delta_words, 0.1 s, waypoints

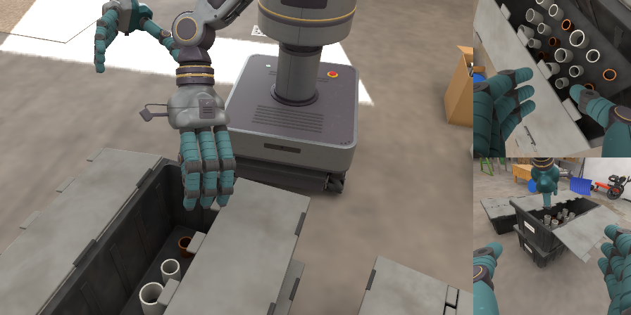R -271 564 1080, 33 32 -89, -90 -17 -39, 197, tips 0 -114 232, 37 111 235, 0 111 235, -37 111 235. L -71 658 624, 4 80 -59, -39 56 73, 69, tips 0 50 232, 37 -48 235, 0 -48 235, -37 -48 235. Camera 1213, 1 66 75, 100 -2 0

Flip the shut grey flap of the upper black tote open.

R near 1 tipaway 0 close 25t500511499i500484499m500484499r500484499 L right 8 down 32 near 13 tipnear 3 cw 2 tipright 3 open 1t500501500i500500500m500500500r500500500
